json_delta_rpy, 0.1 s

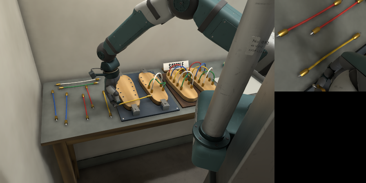R 168 496 26, -46 -59 -67, 51 44 -74, 1, tips 17 34 106, 19 54 109, 6 45 63. Base. Camera -437 279 612, 77 18 -61, 27 -96 6

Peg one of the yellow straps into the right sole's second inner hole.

{"arm": {"position": {"x": -0.8, "y": 0.3, "z": -1.4}, "grip": 0.00}}
